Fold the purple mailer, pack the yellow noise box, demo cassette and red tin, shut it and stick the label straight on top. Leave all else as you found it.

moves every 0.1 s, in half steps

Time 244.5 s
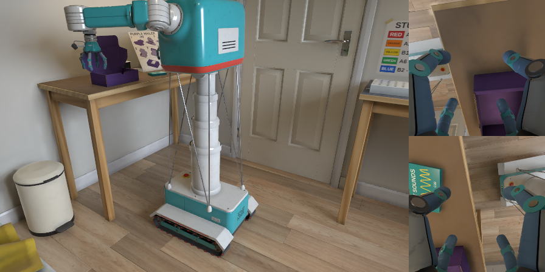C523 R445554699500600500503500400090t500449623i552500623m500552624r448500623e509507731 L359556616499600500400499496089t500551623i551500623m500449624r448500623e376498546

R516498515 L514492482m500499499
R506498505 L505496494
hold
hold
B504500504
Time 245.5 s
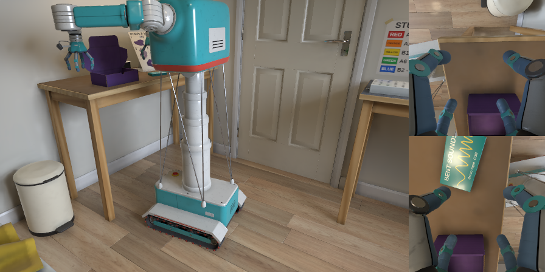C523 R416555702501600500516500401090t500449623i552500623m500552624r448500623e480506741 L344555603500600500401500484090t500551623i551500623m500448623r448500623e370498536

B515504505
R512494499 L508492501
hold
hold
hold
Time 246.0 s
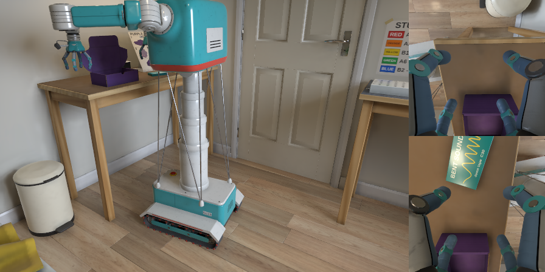C523 R416555703501600500515500401090t500449623i552500623m500552624r448500623e476506743 L342555605500600500401500484090t500551623i551500623m500448623r448500623e367498537

hold
hold
hold
hold
hold
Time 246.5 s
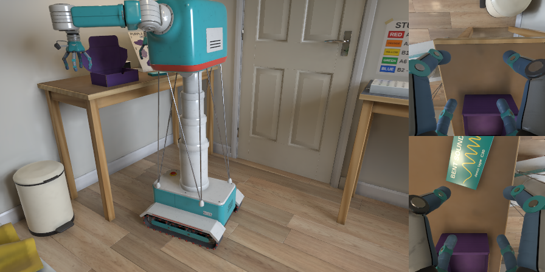C523 R416555703501600500515500401090t500449623i552500623m500552624r448500623e476506743 L343555605499600500401499484090t500551623i551500623m500448623r448500623e367498537

R516498515500484500500t500499500i501500500m500501500r499500500 B500500500
R532500536500464500500
R552504559500442500500
R566508578499422498500
R573508587499414498500
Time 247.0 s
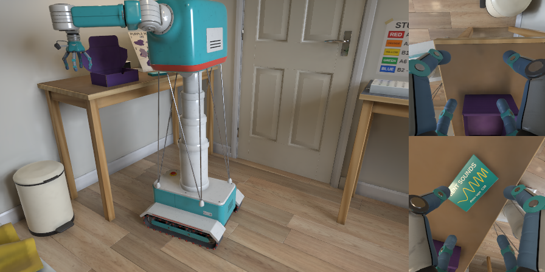C523 R427556718500600500560500420091t500448623i552500623m500552624r448500623e490503747 L343555605500600500401499484090t500551623i551500623m500448623r448500623e367498537

R576508588499412498500
R575506586499410498500
R573508587499410498500
R573508587500410500500
R570506583500416500500
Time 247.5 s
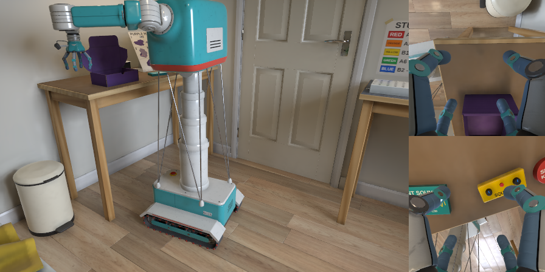C523 R446559742500600500599500488091t500448623i552500623m500552624r448500623e515493748 L343555605499600500401499484090t500551623i551500623m500448623r448500623e367498537

R556504565500432500500
R539502546500452500500
R521500524502474499500
R508498507502490499500
R502498499
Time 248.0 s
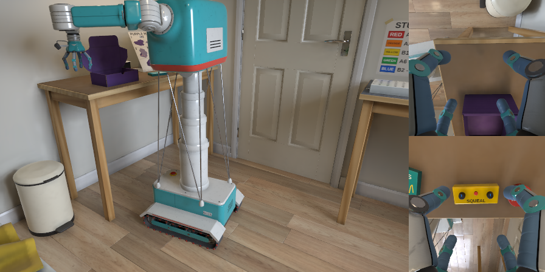C523 R453560750500600500598500518091t500448623i552500623m500552624r448500623e523487746 L343555605499600500401499484090t500551623i551500623m500448623r448500623e367498537

hold
R502502499t500504500i496500500m500497500r504500500
R500518500t500505500m500496500r505500500
R500540500500498500500i496500500
R498562501500496500500i495500500m500496500r505500500
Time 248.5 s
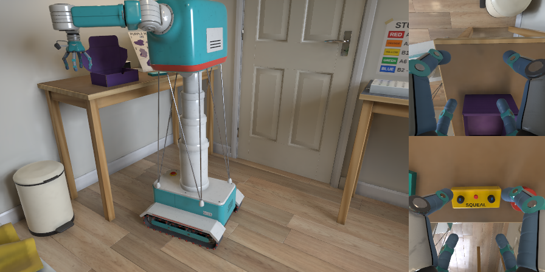C523 R453566750500600500598500519083t500452623i549500623m500549624r452500623e522490747 L343555605499600500401499484090t500551623i551500623m500448623r448500623e367498537

R497576502t500501500i495500500m500496500r505500500
R498572501500498500500t500501500i495500500m500496500r505500500
R500560500t500497500i495500500m500496500r505500500
R502536499i495500500m500495500r505500500
R503516500i495500500m500495500r505500500
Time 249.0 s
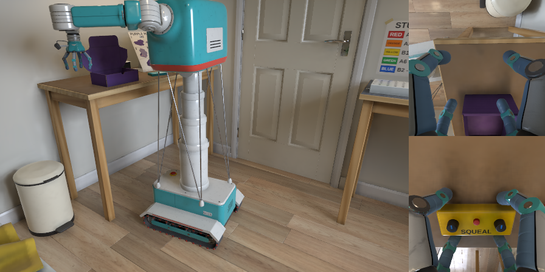C523 R452582751500600500598500520079t500450623i542500623m500543624r459500623e519499748 L343555605499600500401499484090t500551623i551500623m500448623r448500623e367498537

Ri495500500m500495500r505500500
R502498499i495500500m500495500r505500500
Ri495500500m500495500r505500500
Ri495500500m500495500r505500500
Ri494500500m500494500r505500500
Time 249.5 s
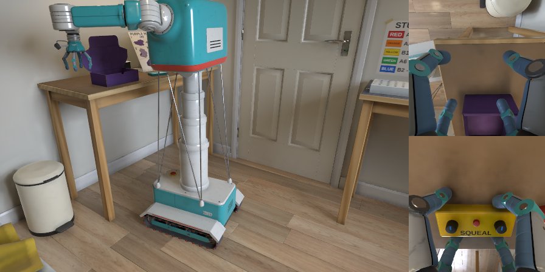C523 R453582751500600500598500520073t500450623i535500624m500537624r465500623e519500748 L343555605499600500401499484090t500551623i551500623m500448623r448500623e367498537

Ri498500500m500494500r505500500
Rt500501500m500498500r501500500
Rt500507500i491500498m500492498r507500498
Rt500513499i482500495m500483495r516500495
Rt500519497i473500490m500475490r524500491
